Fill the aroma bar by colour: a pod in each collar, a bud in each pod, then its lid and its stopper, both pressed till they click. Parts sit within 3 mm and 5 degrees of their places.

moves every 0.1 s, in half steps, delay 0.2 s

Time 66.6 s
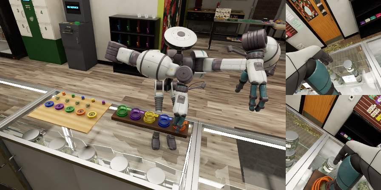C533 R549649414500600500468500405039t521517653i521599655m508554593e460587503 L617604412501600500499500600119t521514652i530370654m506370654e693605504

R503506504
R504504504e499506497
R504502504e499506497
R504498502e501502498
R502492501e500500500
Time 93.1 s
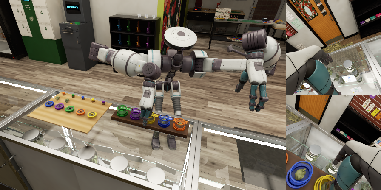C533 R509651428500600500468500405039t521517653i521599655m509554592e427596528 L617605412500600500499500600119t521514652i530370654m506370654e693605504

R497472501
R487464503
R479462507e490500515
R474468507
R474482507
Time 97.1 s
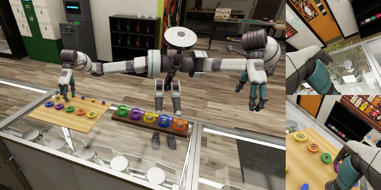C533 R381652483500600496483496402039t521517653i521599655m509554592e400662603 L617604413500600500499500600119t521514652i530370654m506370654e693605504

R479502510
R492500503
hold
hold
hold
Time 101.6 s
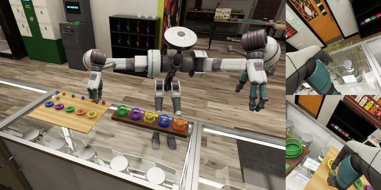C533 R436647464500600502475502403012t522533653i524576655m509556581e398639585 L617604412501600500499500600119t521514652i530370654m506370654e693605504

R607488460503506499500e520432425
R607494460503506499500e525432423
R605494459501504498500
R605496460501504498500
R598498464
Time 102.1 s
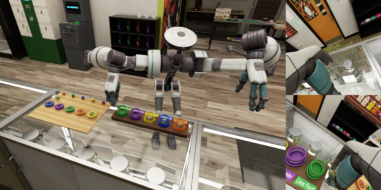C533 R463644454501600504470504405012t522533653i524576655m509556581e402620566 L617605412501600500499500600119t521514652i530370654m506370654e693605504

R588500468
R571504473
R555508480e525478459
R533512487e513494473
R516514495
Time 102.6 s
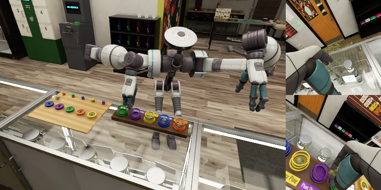C533 R487644446501600505468505405012t522533653i524576655m509556581e412604549 L617605412501600500499500600119t521514652i530370654m506370654e693605504

R505510498
hold
hold
hold
R499500497t501503500i500498500
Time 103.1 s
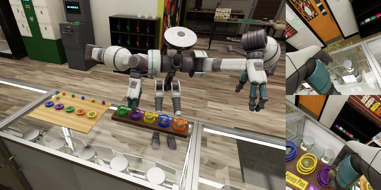C533 R492646444502600505468505405012t522533653i524576655m509556581e414604545 L617604412501600500499500600119t521514652i530370654m506370654e693605504

R497500496t501500500i500499500
Rt500499500i500501500
hold
Rt500499500i500501500
R500500500t500499500i500501500
Rt499495500i499505500m500500501
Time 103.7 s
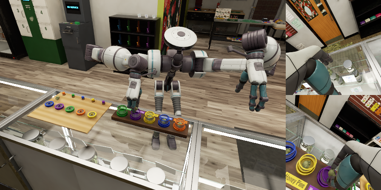C533 R491646444502600505468505405014t522532653i524577655m509556581e414604545 L617605412500600500499500600119t521514652i530370654m506370654e693605504

Rt499491500i498513499m500498504
Rt500489500i498515500m500499504
Rt500489500i498514500
Rt500491500i499510500m500500507
R500498500t500495500m500500507
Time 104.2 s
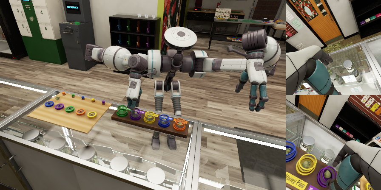C533 R491646444502600505468505405030t521522653i522591655m509554585e414604545 L617605412500600500499500600119t521514652i530370654m506370654e693605504

R497490496t500499500m500500506
R490482493497500501500t500501500
R478478482495500502500m500500501
R465480471495500502500t500501500
R464484469495500502500
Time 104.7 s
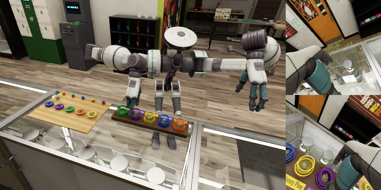C533 R491644443502600504468504405040t521516653i521598655m509554592e414603546 L617605412500600500499500600119t521514652i530370654m506370654e693605504

R470490474
R485496486497500501500
hold
R500500500
hold
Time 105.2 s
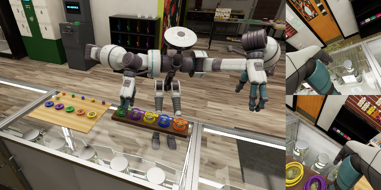C533 R484641436500600501468501405039t521517653i521599655m509554592e413603546 L617605412501600500499500600119t521514652i530370654m506370654e693605504

hold
R509504500
R519510498
R527518495
R530524495
R522528495
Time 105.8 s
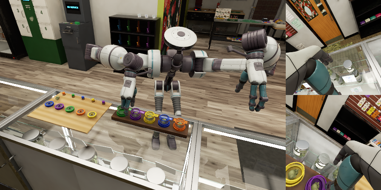C533 R485642437500600500468500405039t521517653i521599655m509554592e414603546 L617604412501600500499500600119t522514652i530370654m506370654e693605504

R513528497e501512489
R503524499
R500520500
R500514500
R500512500
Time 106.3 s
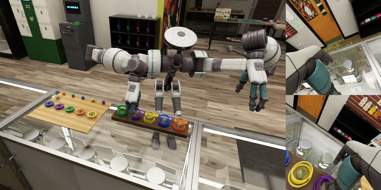C533 R490648436500600501468501405039t521517653i521599655m509554592e415604542 L617605412500600500499500600119t521514652i530370654m506370654e693605504

R498508499
R495504497
R496504496
R496502496
R497498496
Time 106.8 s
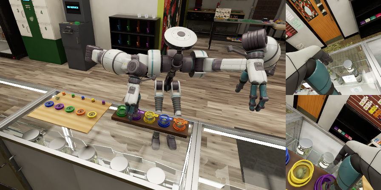C533 R489650435500600501468501405039t521517653i521599655m509554592e415605543 L617604413500600500499500600119t521514652i530370654m506370654e693605504

R498492499
R500482500
R497472501
R489464504
R479462507
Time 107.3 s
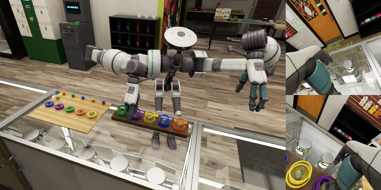C533 R489649435500600500468501405039t521517653i521599655m509554592e415604543 L617605412500600500499500600119t521514652i530370654m506370654e693605504

R475470510
R476480508
R486490506
hold
hold
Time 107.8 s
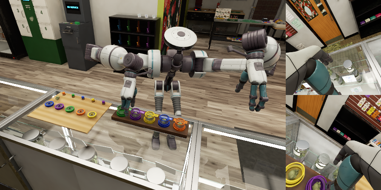C533 R485642436500600500468500405039t521517653i521599655m509554592e414603546 L617604412500600500499500600119t521514652i530370654m506370654e693605504

hold
hold
R492494503i500501500
R483490507
R466490514
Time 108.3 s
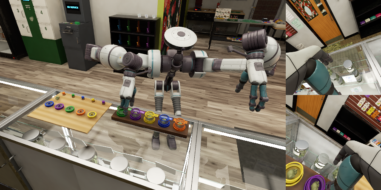C533 R484641437500600500468500405039t521517653i521599655m509554592e413604547 L617605412500600500499500600119t521514652i530370654m506370654e693605504

R451496522
R431502531e465546552
R416508539500496500500
R403512541500494500500
R400512544500492500500
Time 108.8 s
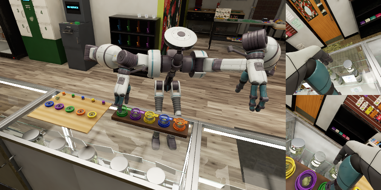C533 R476639440500600500468500405040t521517653i521599655m509554592e409608554 L617605412500600500499500600119t521514652i530370654m506370654e693605504

R400512544500492500500
R400512544499492502500
R400512544499492502500
R399512546500492500500
R399512546500492500500
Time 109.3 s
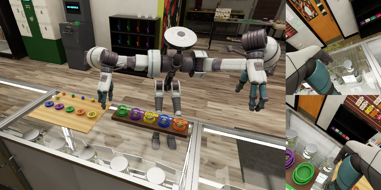C533 R451642451500600500474500403040t521517653i521599655m509554592e400625573 L617604412500600500499500600119t521514652i530370654m506370654e693605504

R400512544500492500500
R400510544500490500500
R400510544500490500500
R399512546499492502500e501550547
R400512544499492502500
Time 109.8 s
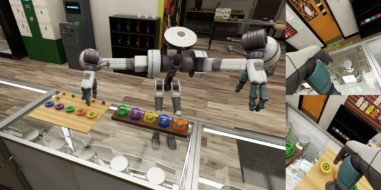C533 R426645462500600498481498402040t521517653i521599655m509554592e397643588 L617604412500600500499500600119t521514652i530370654m506370654e693605504

R400512544500492500500
R400510544500492500500
R398512543499492502500
R400512544499492502500
R400510544500492500500
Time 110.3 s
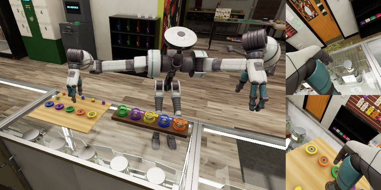C533 R400647473501600497489497401040t521517653i521599655m509554592e398654598 L617604412500600500499500600119t521514652i530370654m506370654e693605504

R399510546500492500500e503514513
R400512544499492502500e501504512
R403512543501494503500
R414510538
R429508531
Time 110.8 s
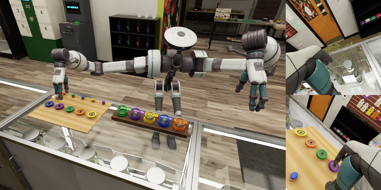C533 R374650484501600496496496400040t521517653i521599655m509554592e399660602 L617605412500600500499500600119t521514652i530370654m506370654e693605504

R446506522
R462502517
R480500508
hold
R500502500500500500500
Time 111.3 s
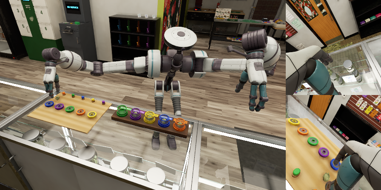C533 R354653492500600496498496400040t521517653i521599655m509554592e399659602 L617604412500600500499500600119t521514652i530370654m506370654e693605504

hold
hold
R504508500t500503500i500496500
R512518499t500505500i500495500
R512530499500498500500i500495500
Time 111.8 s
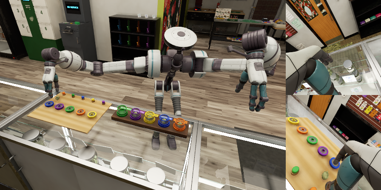C533 R354653493500600496498496400040t521517653i521599655m509554592e399660602 L617605412500600500499500600119t521514652i530370654m506370654e693605504

R509534500t500504500i500495500
R504532500t500504500i501495500
R502526501i500495500
R500520500t500504500i500495500
R500512500t500504500i500495500
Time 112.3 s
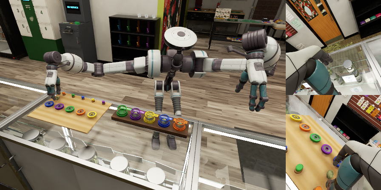C533 R356659493500600496499496400030t521522653i522592655m509554592e400663604 L617605412500600500499500600119t521514652i530370654m506370654e693605504

Rt500504500i500495500
R500500500t500504500i500495500
Rt500504500i500495500
Rt500504500i501495500
Rt500505500i501495500
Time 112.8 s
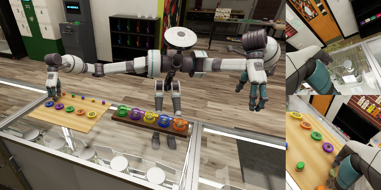C533 R356662493500600497499497400021t521528653i522585655m509554592e400665605 L617604412500600500499500600119t521514652i530370654m506370654e693605504

Rt500505500i501495500
Rt500501500i500499500
R500498500t500503499i500496499m500500499
Rt501506498i501494498m500500496
R500496500
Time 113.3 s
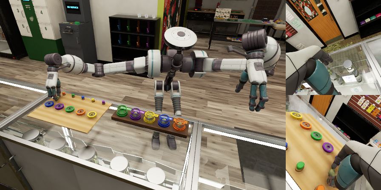C533 R356662493500600496499496400015t521531654i523580655m509554592e400665605 L617605412500600500499500600119t521514652i530370654m506370654e693605504

Rt501507499i501494499m500500496
R500496500m500500496
R500494500m500500496
R500490500t500505499m500500496
R503484499
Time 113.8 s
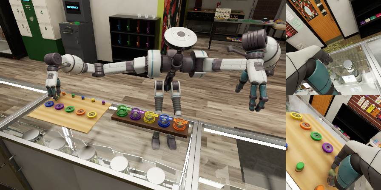C533 R356661493500600496499496400012t522534653i524578655m509554586e400665605 L617605412500600500499500600119t521514652i530370654m506370654e693605504

R508478497m500500497
R522472491
R542472483t501505499i501494498m500501498
R566478475e498492499
R583484468e499494502
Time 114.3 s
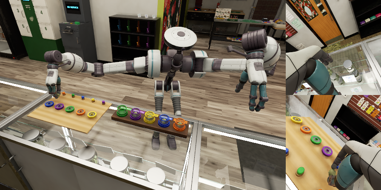C533 R359656492500600496499496400012t521534653i524578655m509555582e400663604 L617604412501600500499500600119t521514652i530370654m506370654e693605504

R596488465502504501500e499492502
R602488461503508499500
R606488461503510499500
R605488460504512497500
R605488460503512499500
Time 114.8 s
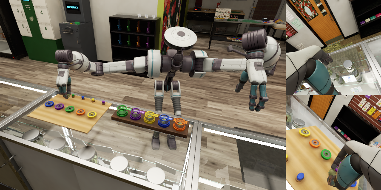C533 R378652484499600498497498400012t522534653i524577654m509555581e399661603 L617604412501600500499500600119t521514652i530370654m506370654e693605504

R605488460503512499500
R605488460501512498500
R606488461502512496500
R605488459504510497500
R605486459503510499500
